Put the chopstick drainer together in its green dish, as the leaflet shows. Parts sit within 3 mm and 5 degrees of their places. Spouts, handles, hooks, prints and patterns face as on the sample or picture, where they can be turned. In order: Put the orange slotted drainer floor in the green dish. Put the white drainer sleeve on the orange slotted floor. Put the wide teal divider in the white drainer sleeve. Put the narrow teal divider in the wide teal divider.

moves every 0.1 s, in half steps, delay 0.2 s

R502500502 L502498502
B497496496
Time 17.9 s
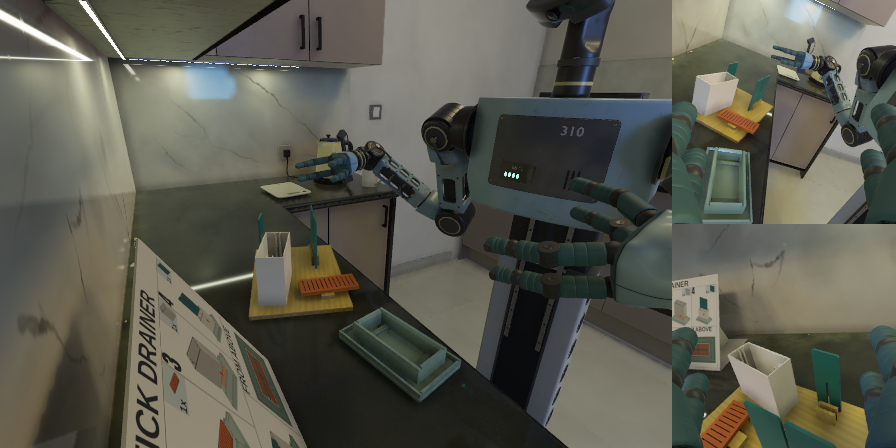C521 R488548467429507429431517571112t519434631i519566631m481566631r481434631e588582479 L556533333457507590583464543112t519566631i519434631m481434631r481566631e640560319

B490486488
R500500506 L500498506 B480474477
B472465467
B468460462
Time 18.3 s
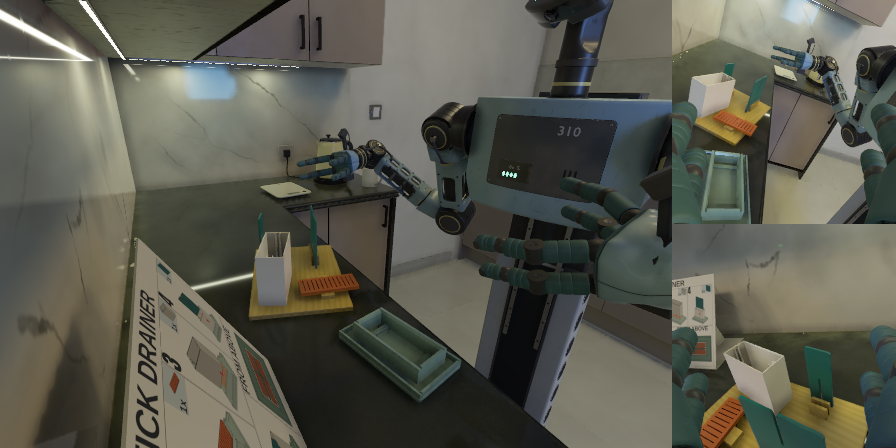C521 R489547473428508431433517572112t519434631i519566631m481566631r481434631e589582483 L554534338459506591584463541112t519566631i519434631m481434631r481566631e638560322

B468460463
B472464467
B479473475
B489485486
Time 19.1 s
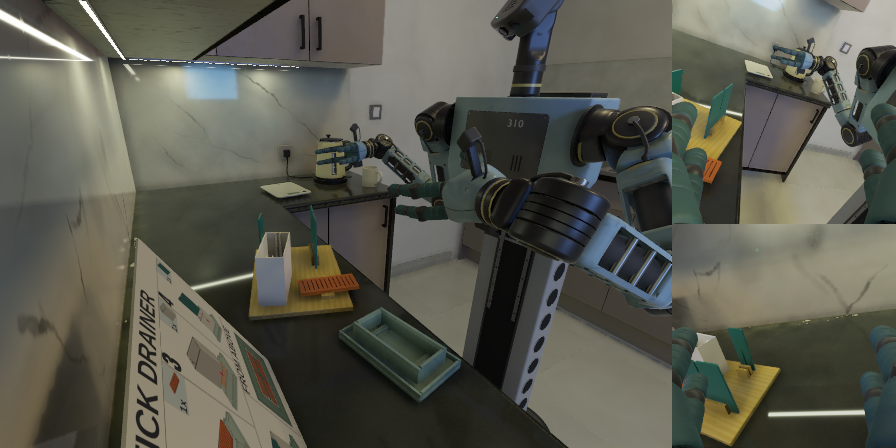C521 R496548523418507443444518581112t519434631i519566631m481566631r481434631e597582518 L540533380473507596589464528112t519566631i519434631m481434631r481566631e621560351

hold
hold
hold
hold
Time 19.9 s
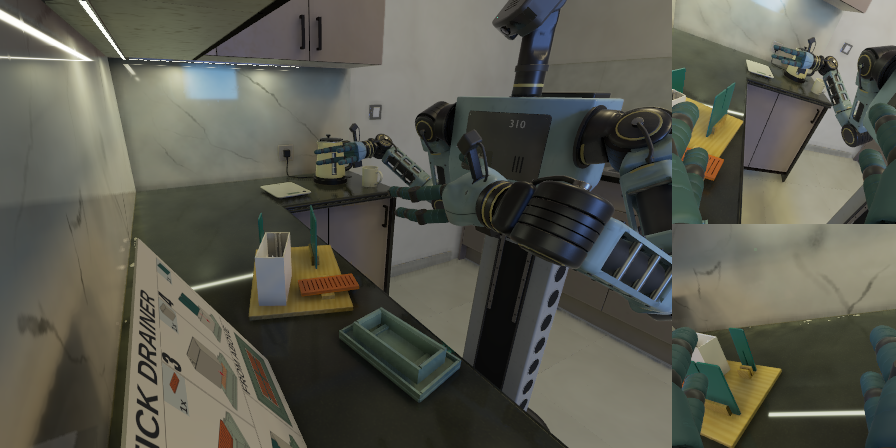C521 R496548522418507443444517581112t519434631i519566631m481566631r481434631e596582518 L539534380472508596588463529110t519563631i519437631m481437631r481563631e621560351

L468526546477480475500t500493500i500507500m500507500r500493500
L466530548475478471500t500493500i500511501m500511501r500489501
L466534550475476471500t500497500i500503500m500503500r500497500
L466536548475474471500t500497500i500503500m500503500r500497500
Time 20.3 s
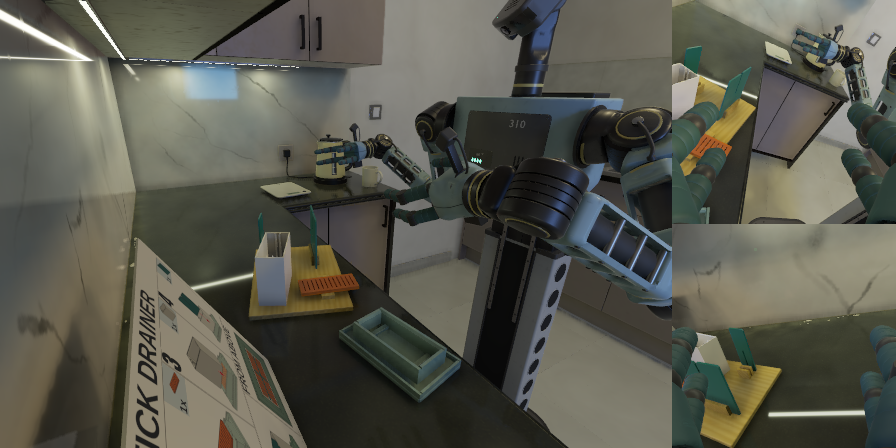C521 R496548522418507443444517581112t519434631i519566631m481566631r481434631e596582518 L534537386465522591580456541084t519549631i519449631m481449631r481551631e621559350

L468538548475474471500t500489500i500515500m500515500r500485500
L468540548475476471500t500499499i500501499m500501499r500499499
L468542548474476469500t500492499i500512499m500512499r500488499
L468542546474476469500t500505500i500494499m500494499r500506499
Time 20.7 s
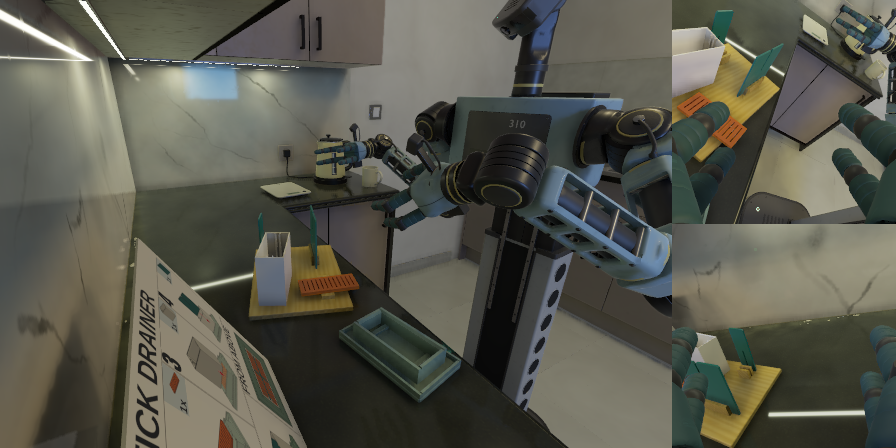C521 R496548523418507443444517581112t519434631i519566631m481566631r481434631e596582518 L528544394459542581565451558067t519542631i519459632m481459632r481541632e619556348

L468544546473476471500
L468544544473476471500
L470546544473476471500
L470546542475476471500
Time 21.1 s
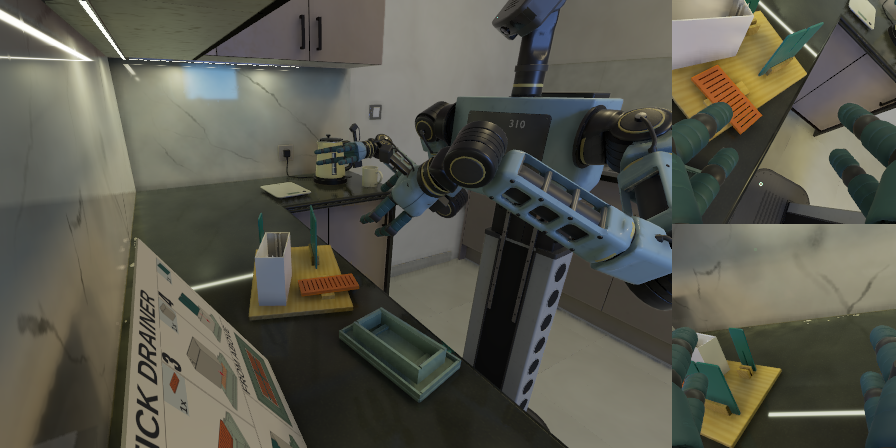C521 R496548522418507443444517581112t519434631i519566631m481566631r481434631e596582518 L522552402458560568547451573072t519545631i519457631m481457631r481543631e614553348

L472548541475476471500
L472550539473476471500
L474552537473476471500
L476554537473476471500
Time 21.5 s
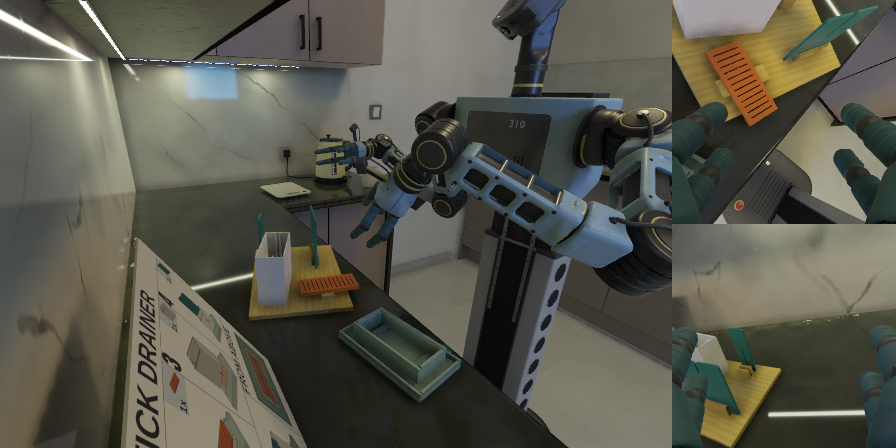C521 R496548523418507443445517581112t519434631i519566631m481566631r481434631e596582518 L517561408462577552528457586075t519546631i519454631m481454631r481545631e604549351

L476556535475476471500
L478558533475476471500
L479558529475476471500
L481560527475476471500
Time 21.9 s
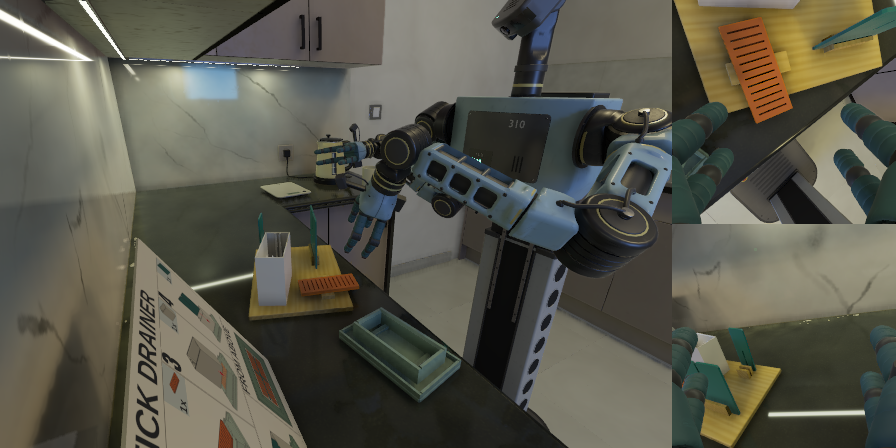C521 R496548523418507443445517581112t519434631i519566631m481566631r481434631e596582518 L512571414471589534509467594075t519546631i519454631m481454631r481546631e593546358

L485562523473476471500
L487564521473478471500
L489564517475478471500
L491560514477480473500
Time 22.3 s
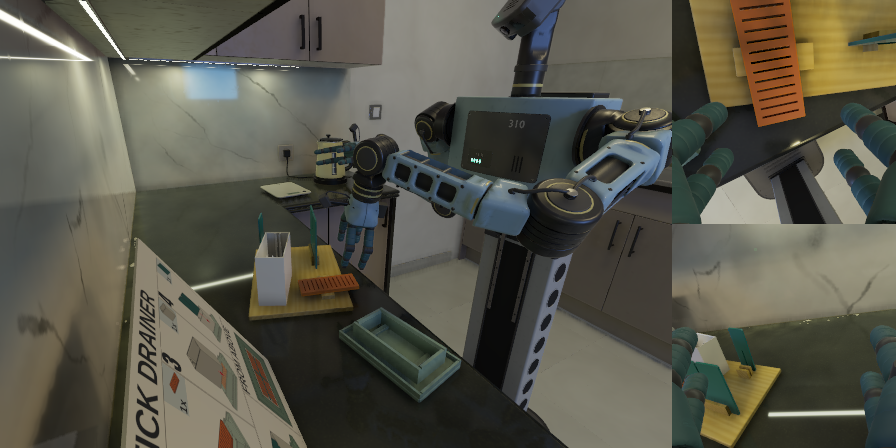C521 R496548523418507443445518581112t519434631i519566631m481566631r481434631e596582518 L509582418484597517491482598075t519546631i519454631m481454631r481546631e583543368

L495550510481482479500
L498534506485488487500
L500518502
L502508502496498498500
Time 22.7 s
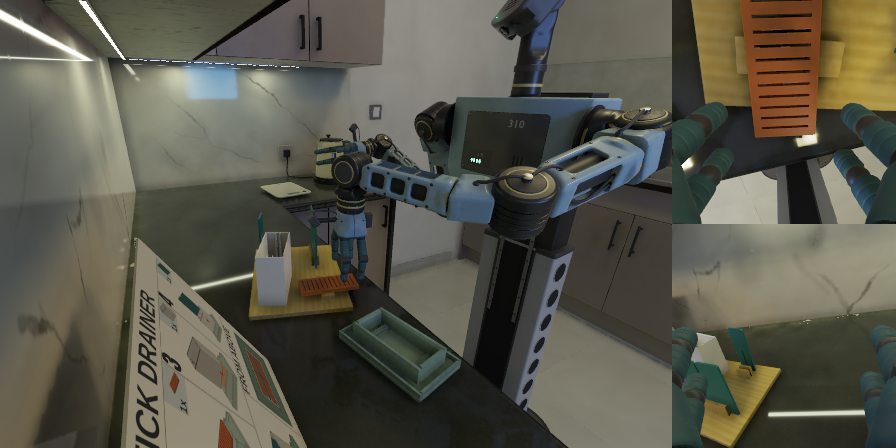C521 R496548523418507443445518581112t519434631i519566631m481566631r481434631e596582518 L508592421498600503478497597075t519546631i519454631m481454631r481546631e576541380

hold
hold
hold
hold
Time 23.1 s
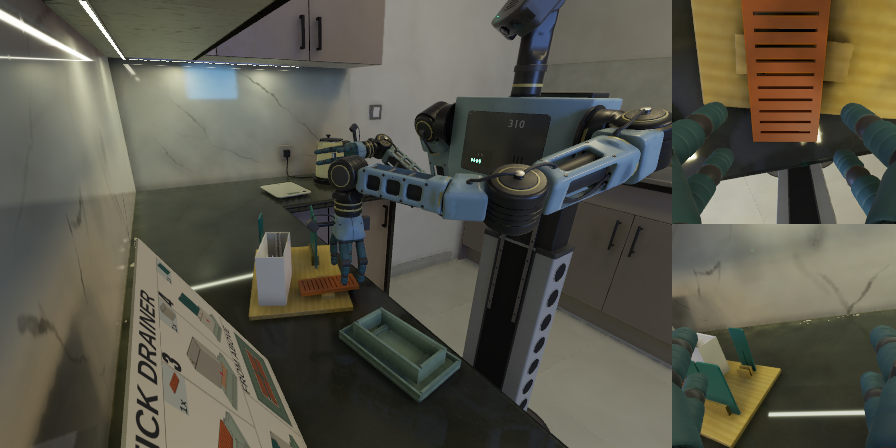C521 R496548523418507443444518581112t519434631i519566631m481566631r481434631e596582518 L507593421500600500476500597075t519546631i519454631m481454631r481546631e575540384

L504498498
L506496498
hold
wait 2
L502506500500498500500t500496500i500505500m500505500r500495500
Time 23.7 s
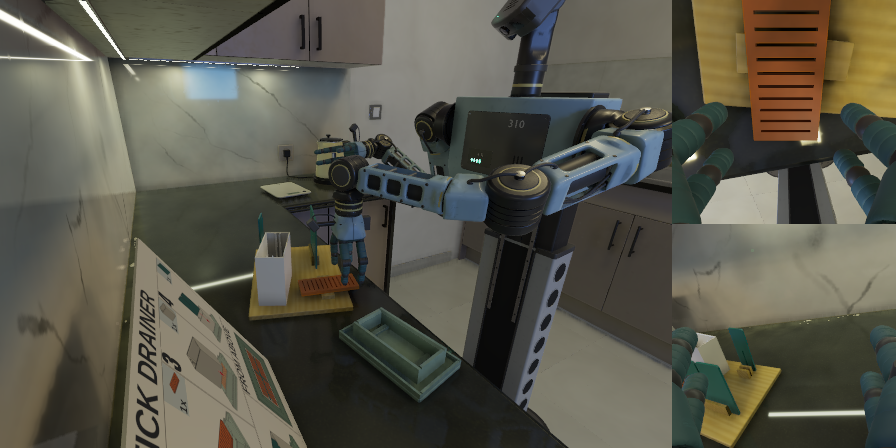C521 R496548523418507443444518581112t519434631i519566631m481566631r481434631e596582518 L508593421500600500476500597075t519546631i519454631m481454631r481546631e575540383

L502516500
L502530500t500499500i500503500m500503500r500497500
L502540500t500494500i500510500m500510500r500490500
L502540500t500497500i500505500m500505500r500495500
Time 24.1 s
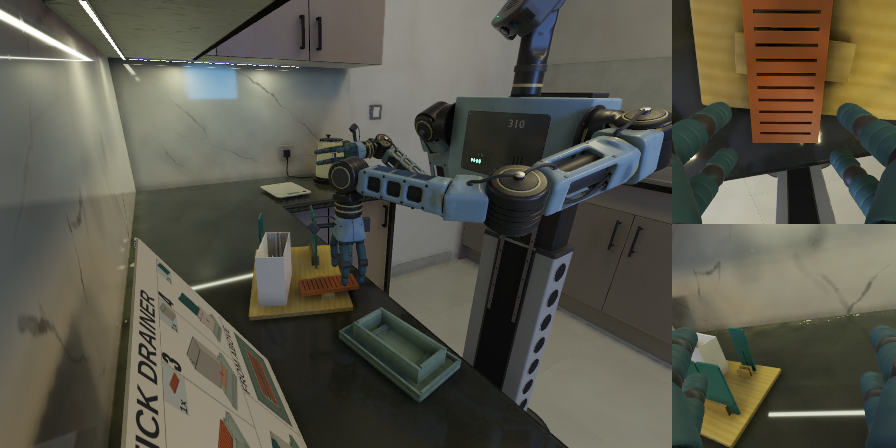C521 R496548523418507443444518581112t519434631i519566631m481566631r481434631e596582518 L508595421500600500475500597069t519543631i519458631m481458631r481542631e575541384

L502532500t500492499i500511499m500511499r500489499
L502518500t500501500i500496500m500496500r500504500
L502508500
Lt500504500i500493500r500507500
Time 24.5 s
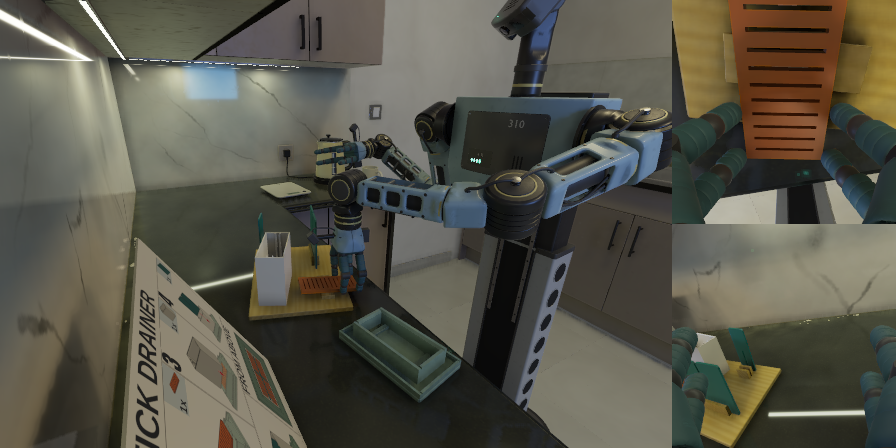C521 R496548523418507443444518581112t519434631i519566631m481566631r481434631e596582518 L508601421500600500475500597056t519537631i519465631m481465631r481535631e575543385

Lt500495500i500505500m500505500r500495500
Lt500495500i500505500m500505500r500495500
Lt500495500m500505500
Lt500499500i500505500m500501500r500495500
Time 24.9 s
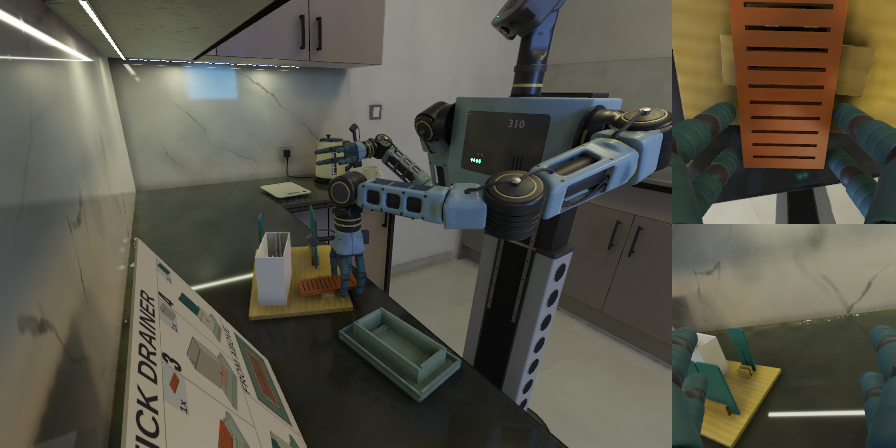C521 R496548523418507443444518581112t519434631i519566631m481566631r481434631e596582518 L507602421500600500475500597060t519538631i519462631m481462631r481538631e575543385

Lt500499500i500502500m500502500r500498500
Lt500494499i500509499m500510499r500491499
Lt500488498i500517497m500518497r500484497
Lt500486498i500521496m500522496r500479496
hold
Lt500487498
hold
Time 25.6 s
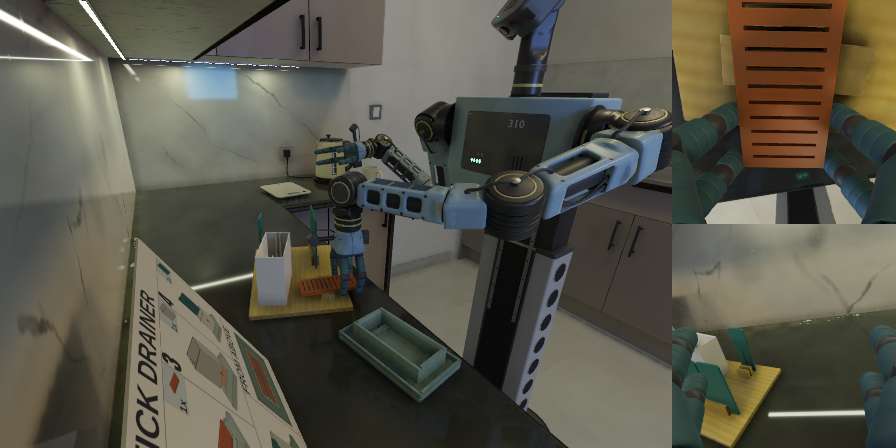C521 R496548523418507443444518581112t519434631i519566631m481566631r481434631e596582518 L507602421500600500475500597052t519534631i519466631m481466631r481534631e575543385

hold
L502488500
L504478500
L504468496500504498500
L508460492500510496500
L511446481498522494500e498482490
L518432469498530490500
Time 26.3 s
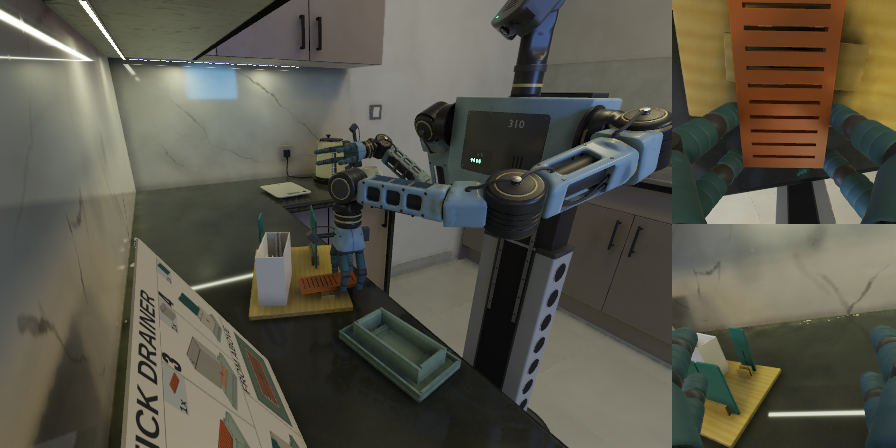C521 R496548523418507443444518581112t519434631i519566631m481566631r481434631e596582518 L508599421500600500476500597052t519534631i519466631m481466631r481534631e575542385

L526426451495538488500
L533430434495542486500
L538438422495544486500
L544448414495546486500e519460437
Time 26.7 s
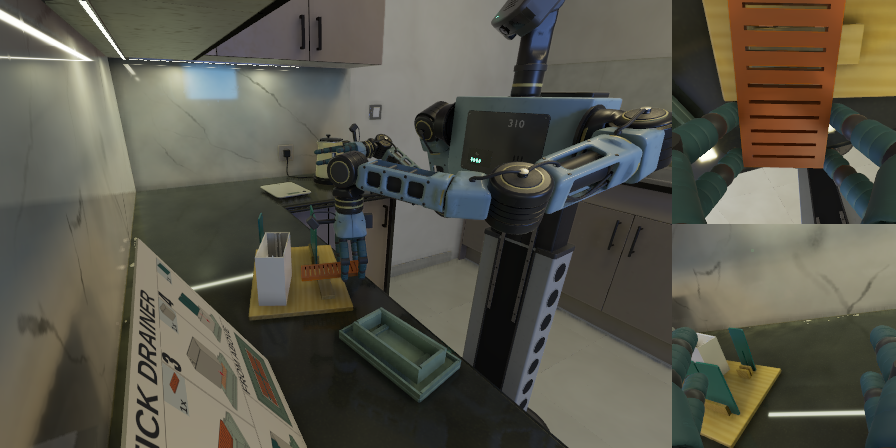C521 R496548523418507443444518581112t519434631i519566631m481566631r481434631e596582518 L510589416505600498491502600052t519534631i519466631m481466631r481534631e575539381

L548458410495546486500e525450431
L549466405495546484500e529440430
L551474403495546484500e535440432
L551482401495546484500e537444438
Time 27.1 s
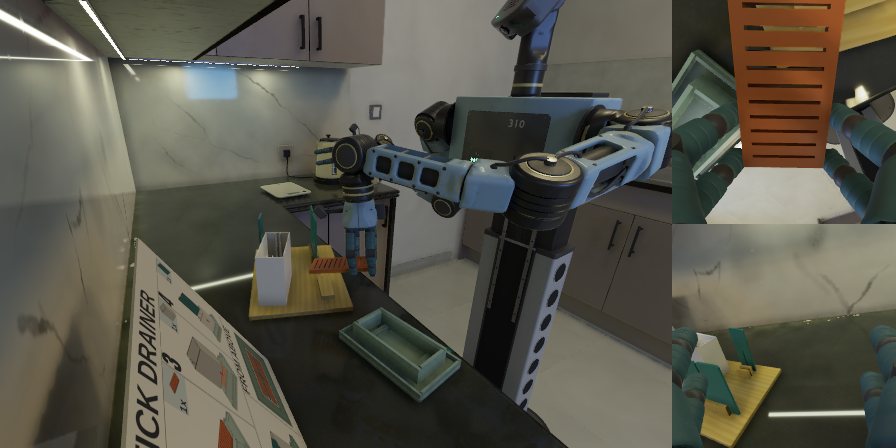C521 R496548523418507443444518581112t519434631i519566631m481566631r481434631e596582518 L516580403511599493518505598052t519534631i519466631m481466631r481534631e578532371

L551488399495544484500e539456444
L551496399495544484500e541460448
L551504399495544484500e544468452
L549512403495546484500e544478456
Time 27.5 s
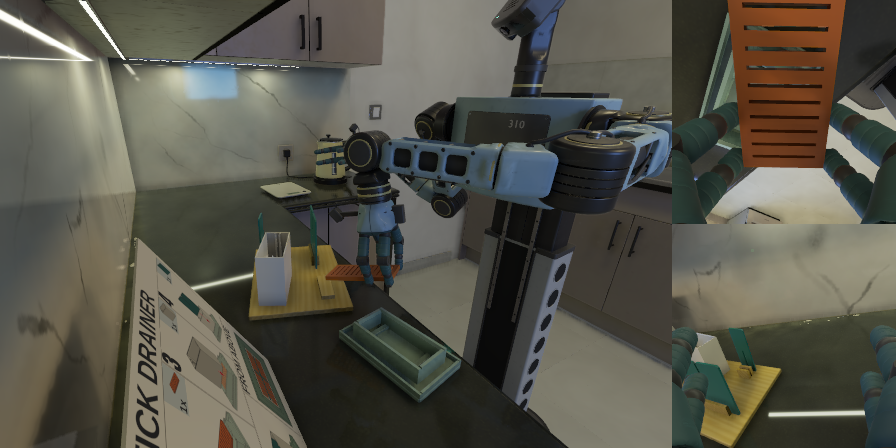C521 R496548523418507443444518581112t519434631i519566631m481566631r481434631e596582518 L525577386517598486544505590052t519534631i519466631m481466631r481534631e584523360

L546526414495544486500
L540538428495540486500
L529538448498530490500
L518532467498522492500
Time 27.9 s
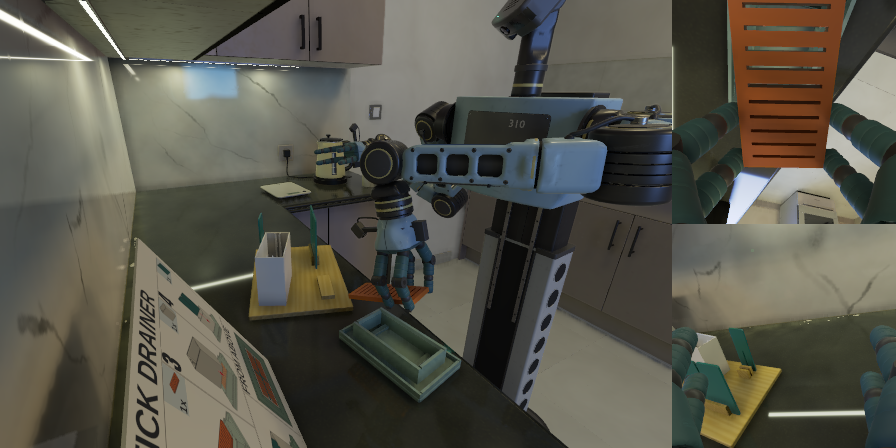C521 R496548523418507443444517581112t519434631i519566631m481566631r481434631e596582518 L532579370521595479566503575052t519534631i519466631m481466631r481534631e592519352

L509520484
hold
hold
hold
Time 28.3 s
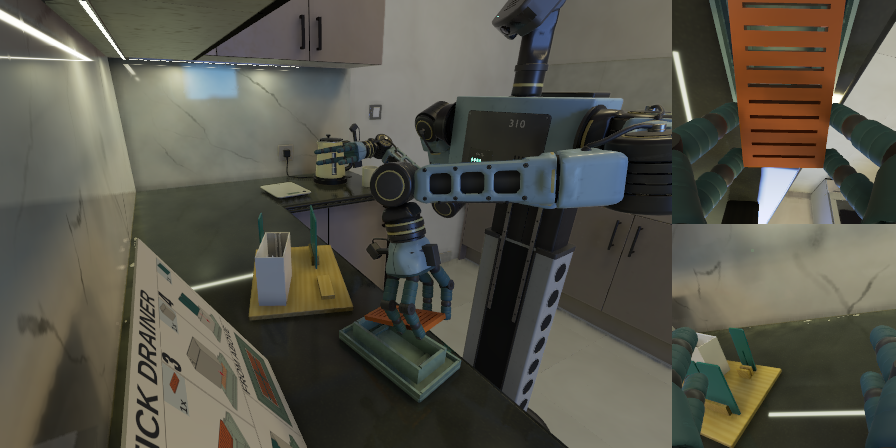C521 R496548522418507443444517581112t519434631i519566631m481566631r481434631e596582518 L536585362522594474577500564052t519534631i519466631m481466631r481534631e595521349

L502506502
L500514504498498498500
L498522504
L496526506
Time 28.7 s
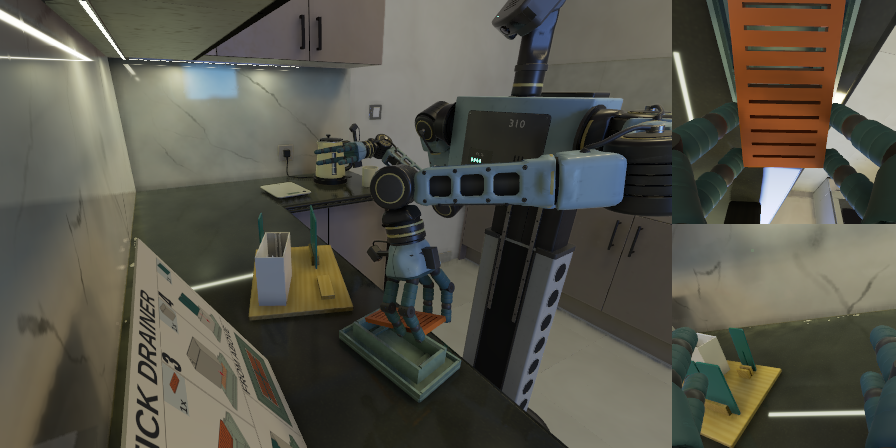C521 R496548523418507443444517581112t519434631i519566631m481566631r481434631e596582518 L536586362522594473577500564052t519534631i519466631m481466631r481534631e595521349

L496528506
L496528508
L498526506
L498524506
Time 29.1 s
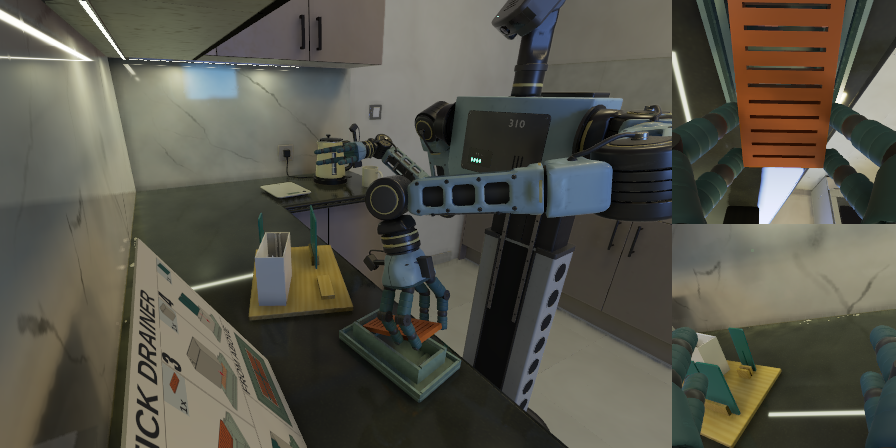C521 R496548523418507443444517581112t519434631i519566631m481566631r481434631e596582518 L535590363524593473577499564052t519534631i519466631m481466631r481534631e593523351

hold
L500506502
hold
hold
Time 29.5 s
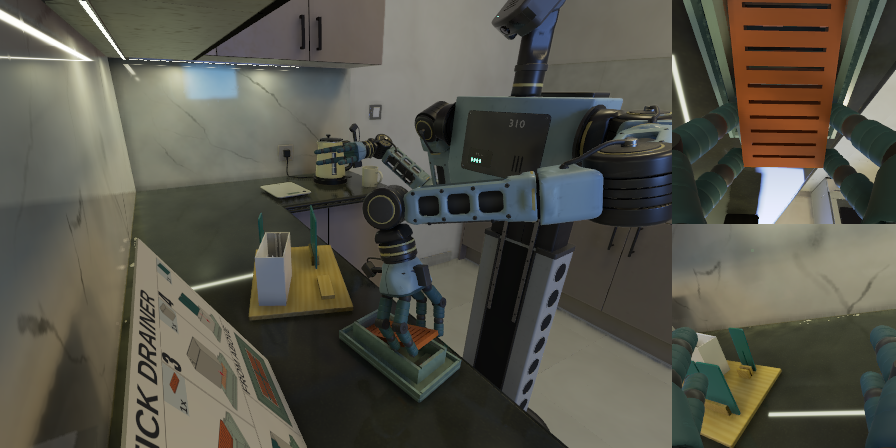C521 R496548523418507443444517581112t519434631i519566631m481566631r481434631e596582518 L535594364523593473577500564052t519534631i519466631m481466631r481534631e592525352

hold
Lt500494499i500510498m500511498r500490498
Lt500499500i500499500m500499500r500499500
Lt500502500i500498500m500498500r500502500
Lt500504500i500496500m500496500r500504500
Lt500506500i500495500m500495500r500506500
Lt500505500i500495500
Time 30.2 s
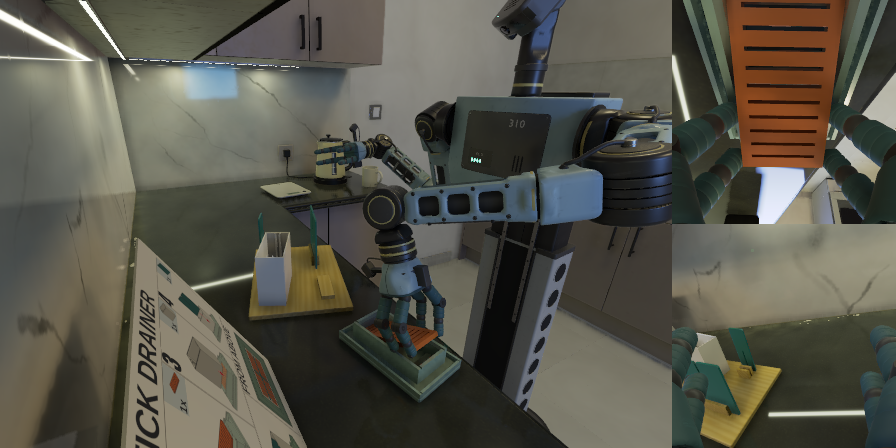C521 R496548523418507443444518581112t519434631i519566631m481566631r481434631e596582518 L534594364523593473577500564057t519536631i519463631m481463631r481536631e592525352

Lt500503500i500497500m500497500
hold
L502500500
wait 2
R498494492502496500500t500512500i500488500m500488500r500512500 L502488500
R491488478506492500500 L504476500
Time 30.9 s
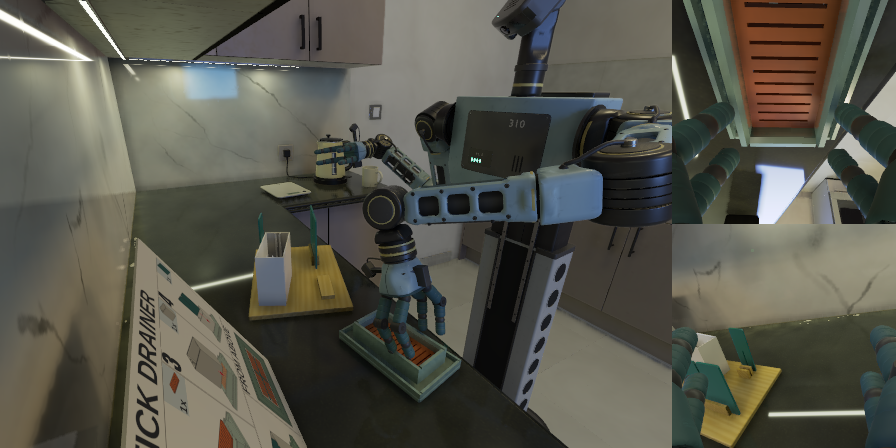C521 R496548523418507443444517581112t519434631i519566631m481566631r481434631e596582518 L535594364523593473577500564066t519541631i519459631m481459631r481541631e592525352

R476482455510486498500t500511500i500489500m500489500r500511500 L504464498506500504500
R461478434516478497500t500510499i500490499m500490499r500510499 L506454496512500509500
R448480410520470495500t500503501i500495501m500495501r500505501 L508440494521498517500
R441486393524466495500t500513501i500480501m500480501r500519501 L510426492527498525500
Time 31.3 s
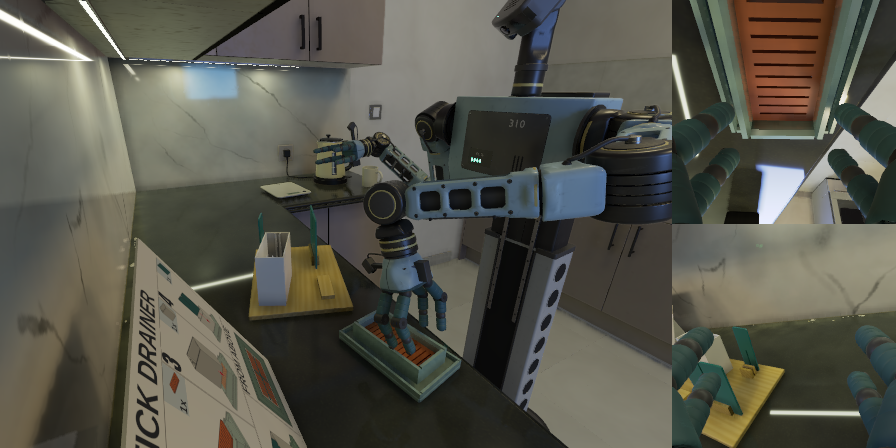C521 R494547519421509440441516579092t519446631i519555632m481555632r481445632e594582521 L535591364523594474577500564066t519541631i519459631m481459631r481541631e592524352

R438494383526464495500t500503500i500496500m500496500r500504500 L511414487531498528500
R438502377526462495500t500513499i500482499m500482499r500519499 L515410485534498530500
R440506375526462495500t500497499i500506499m500506499r500495499 L519408483536498530500
R442512375526462495500 L521408479536498530500
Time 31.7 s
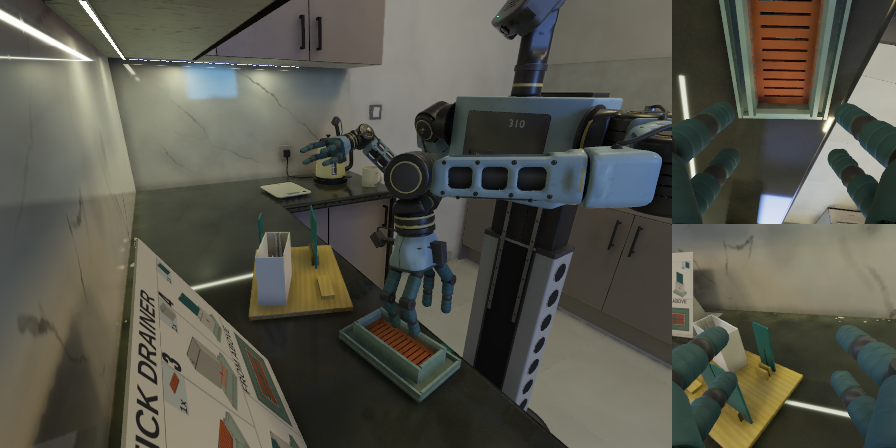C521 R484545502434520428428508569069t519456632i519541633m481541633r481458633e580581533 L535580363511599487576500565066t519541631i519459631m481459631r481541631e602520345

R446516373528462495500r500490499e367456529 L525410475536500530500
R450518372528462495500t500497500m500505499 L529412473536500530500
R456522370528462495500 L532416468536500530500
R462526370526464495500 L534418464536498530500
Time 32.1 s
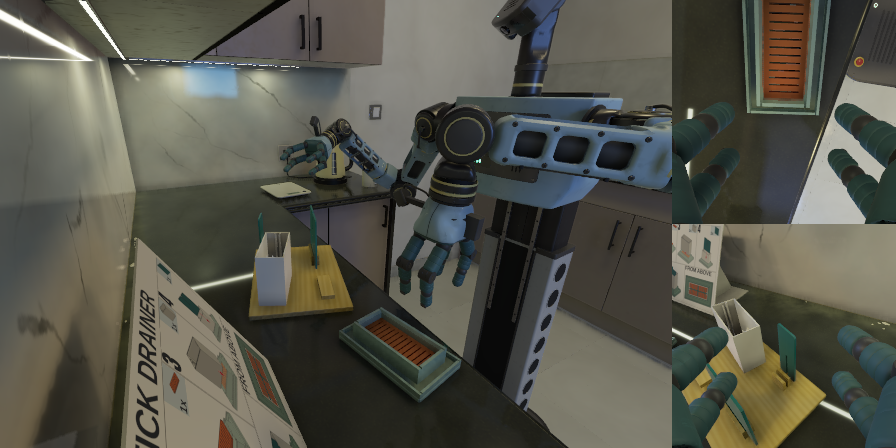C521 R474547481452533419414502551075t519454631i519545632m481545632r481455632e559575541 L538564360493599508576501565066t519541631i519459631m481459631r481541631e616517338

R470532371526464495500e382442468 L538422462536498530500
R478538373528464495500e391452443 L540424458536498530500
R488546372528462497500e404464423 L544428454536500530500
R496552376526462497500e417474408 L546430452536500530500
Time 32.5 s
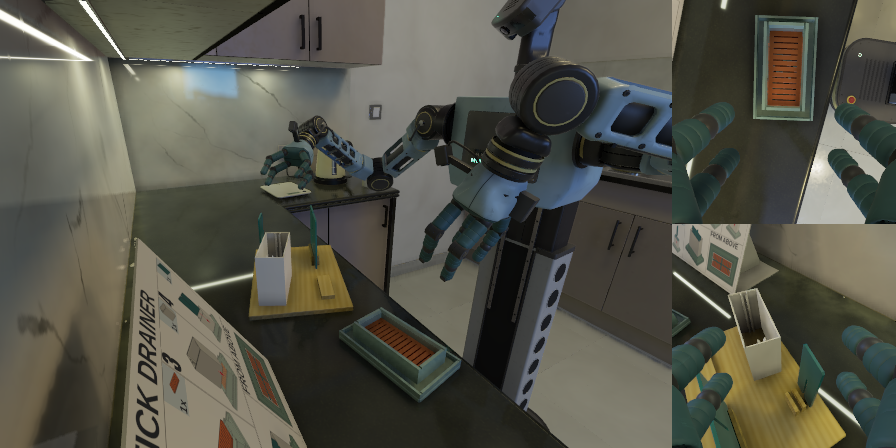C521 R467552458472547416405499531077t519453631i519547632m481547631r481453631e538565540 L543550355475593527575501566066t519541631i519459631m481459631r481541631e631517335

R505560390524464497500e437484407 L550436449536500530500
R510562409522468497500 L551440447536498530500
R511554437516476497500 L553448447534498530500
R510540461512484499500 L552456449531498528500
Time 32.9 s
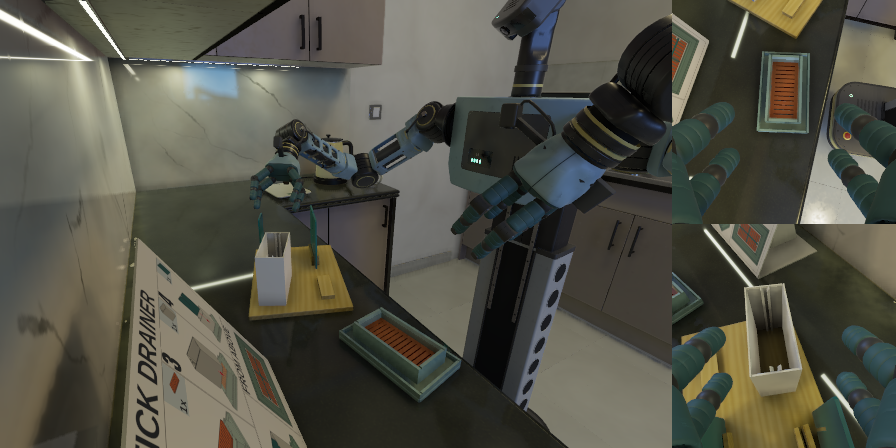C521 R465561438492560421400499509077t519453631i519547632m481547631r481453631e523560526 L550538347459579545575500566066t519541631i519459631m481459631r481541631e644518335

R507522482506492500500 L542470458525500523500
R504510494 L531482470519500515500
L517492485
L508496496504500504500
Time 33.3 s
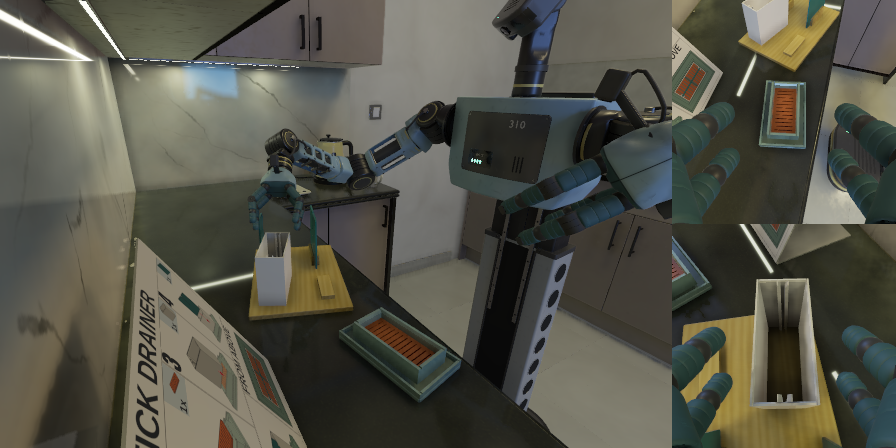C521 R467569429502567426400500498077t519453631i519547632m481547631r481453631e520559518 L558530339447562558574500567066t519541631i519459631m481459631r481541631e654519337

R500500502
hold
hold
hold
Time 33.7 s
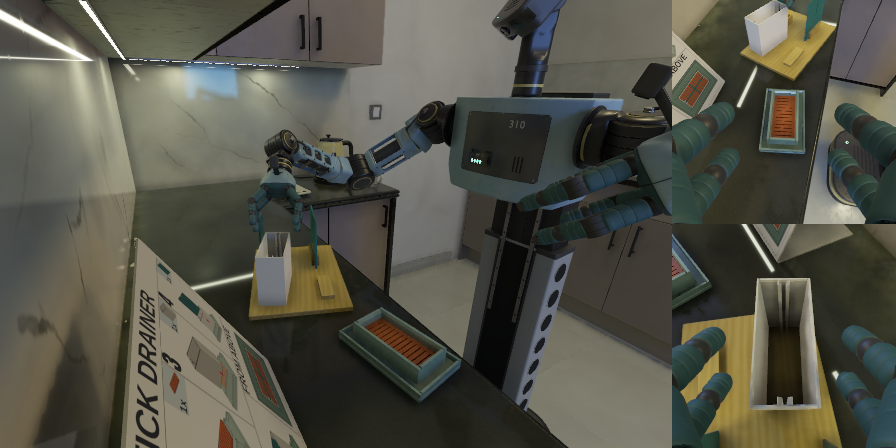C521 R467569429502567426400500498077t519453631i519547632m481547631r481453631e519559518 L560529337445557561574500567066t519541631i519459631m481459631r481541631e655519337

hold
R502498504 L500500504
L500500506
hold
L500500504
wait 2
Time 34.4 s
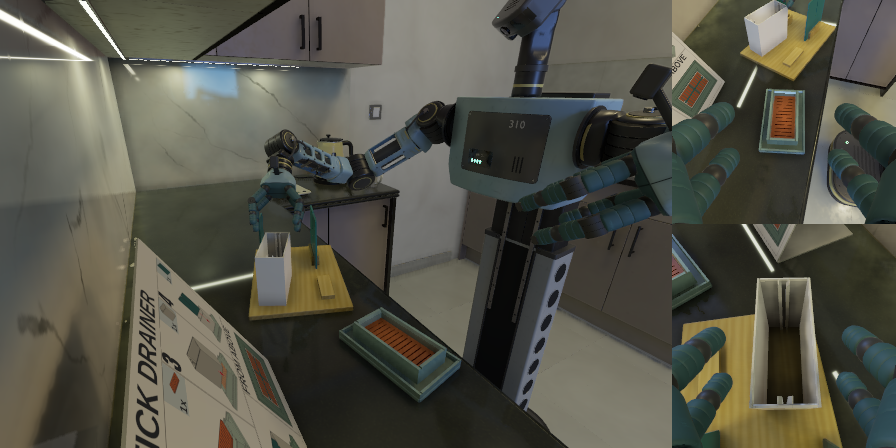C521 R467569429502567426400500498077t519453631i519547632m481547631r481453631e520559518 L559529337445557561574500567066t519541631i519459631m481459631r481541631e655519337

R502508498t500504500i500497500m500495500r500505500
R502518494
R501532486t500504500i500497500
R501544480t500500499i500500499m500499500r500501500
R501552476t500505500i500492500m500491500r500508500
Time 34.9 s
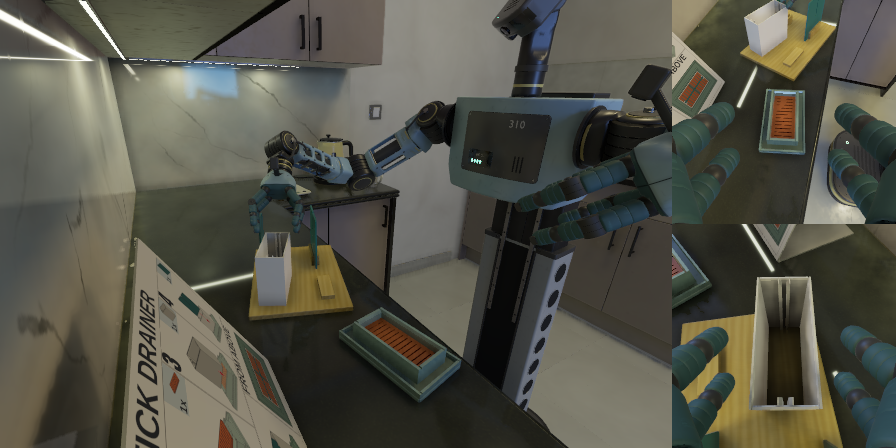C521 R467571429502567426400500498073t519456631i519545632m481544631r481456631e520560518 L559529337445557561574500567066t519541631i519459631m481459631r481541631e655519337

R501552474t500501500i500498500m500499500r500501500
R503544478
R501532484500500500500
R504518492
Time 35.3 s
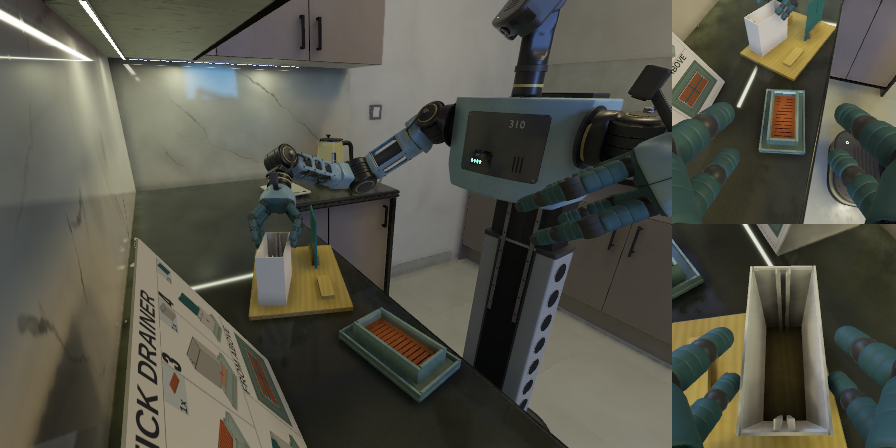C521 R467579424502567426400500497065t519459631i519541631m481539631r481461631e521562515 L559529337445557561574500567066t519541631i519459631m481459631r481541631e655519337

R502508498
hold
Rt500505500i500496500m500495500r500505500
hold
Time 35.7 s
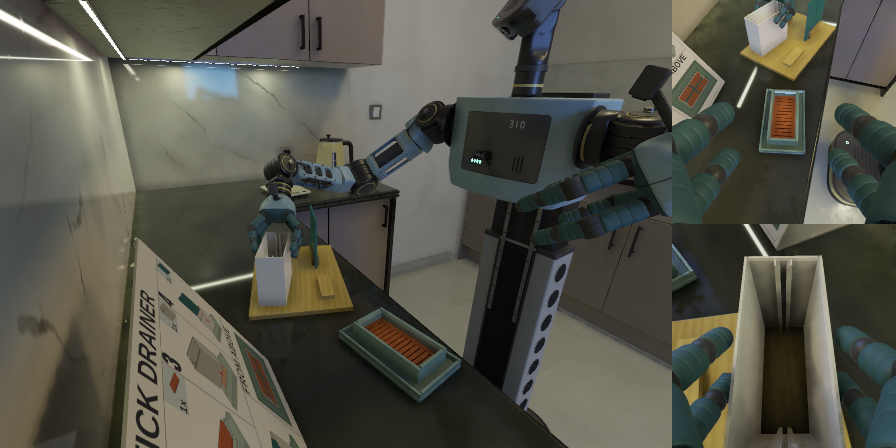C521 R467583422502567426400500497067t519458631i519542631m481542631r481459631e521563513 L559529337445557561574500567066t519541631i519459631m481459631r481541631e655519337

Rt500505500i500496500m500495500r500505500
Rt500505500i500496500m500495500r500505500
Rt500505500i500495500m500495500r500505500
Rt500500499m500499500r500505500
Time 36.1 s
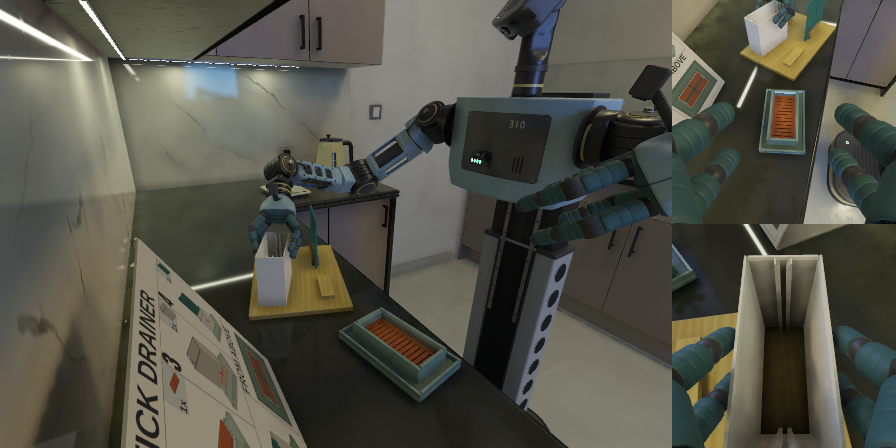C521 R467583422502567426400500497059t519463631i519539631m481537631r481463631e521563513 L559529337445557561574500567066t519541631i519459631m481459631r481541631e655519337

Rt500501500i500499500m500499500r500501500
Rt500508499i500489499m500488499r500511499
Rt500515498i500479496m500478496r500521496
Rt500519496i500472493m500471493r500528493
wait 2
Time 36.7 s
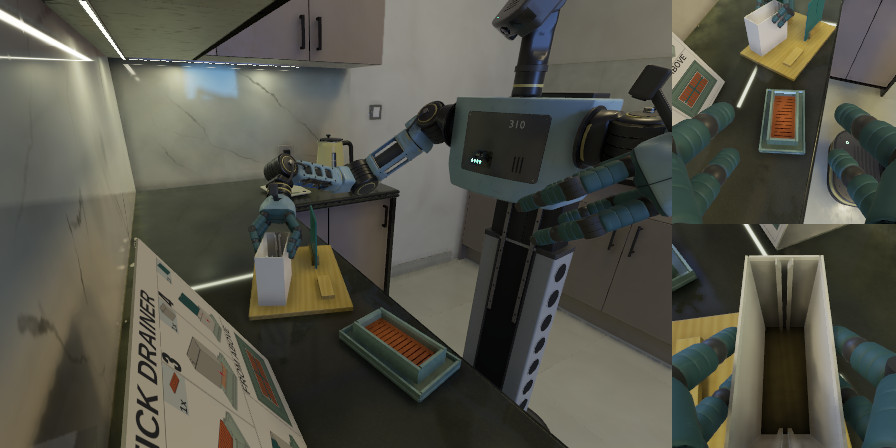C521 R467583422502567426400500497052t519467631i519535631m481535631r481467631e521563513 L559529337445557561574500567066t519541631i519459631m481459631r481541631e655519337

R502486502
R502476502
R504468500500498500500
R510466496500494500500
R525458483500488500500
R542450468498482500500e491492470
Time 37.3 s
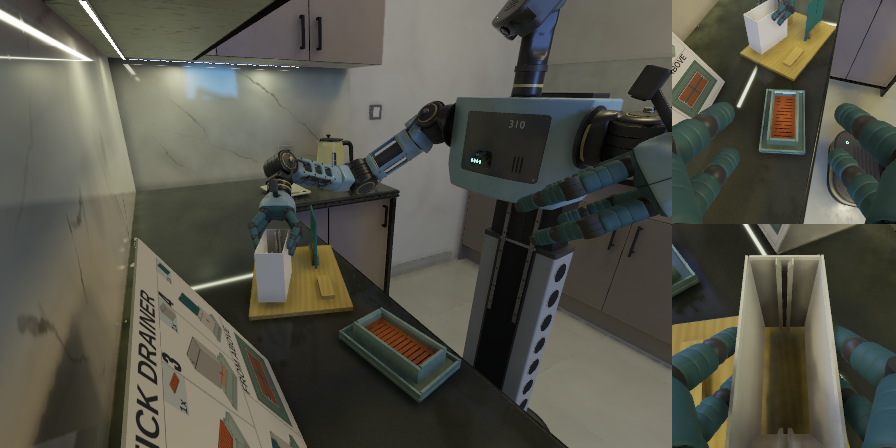C521 R467580422502567426400500497052t519467631i519535631m481535631r481467631e521562513 L559529337445557561574500567066t519541631i519459631m481459631r481541631e655519337

R567450447498476500500e492496460
R587460432498472500500e494498450
R598470421500470500500e497500444
R604480419500468500500
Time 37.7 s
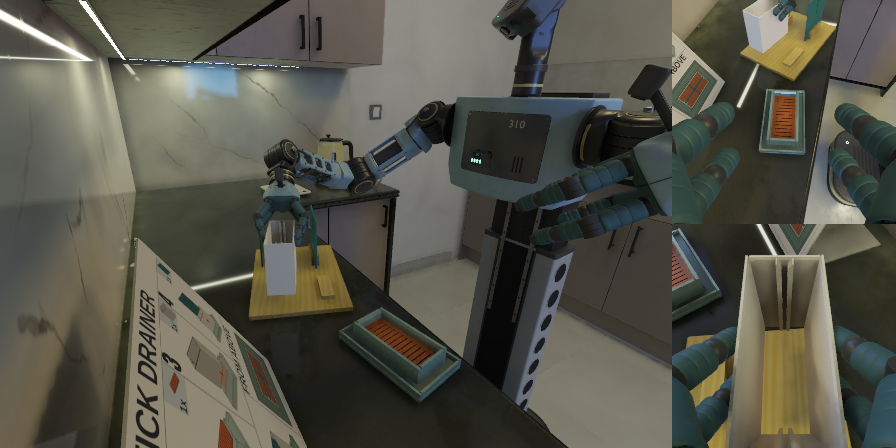C521 R473573417509567426401500488052t519467631i519535631m481535631r481467631e519561510 L559529337445557561574500567066t519541631i519459631m481459631r481541631e655519337

R606488417500466500500
R608494417500466500500
R606498417498468500500
R606502417498468500500e514500425
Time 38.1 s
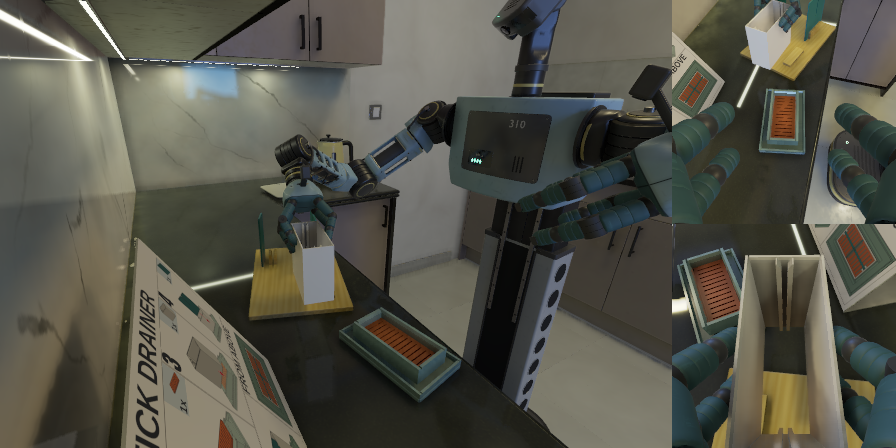C521 R490569403522567429405500470052t519467631i519535631m481535631r481467631e519561501 L559529337445557561574500567066t519541631i519459631m481459631r481541631e655519337

R606506417498468500500e518498419
R604508417500468500500e522494417
R598510423500470500500
R589512432498474500500
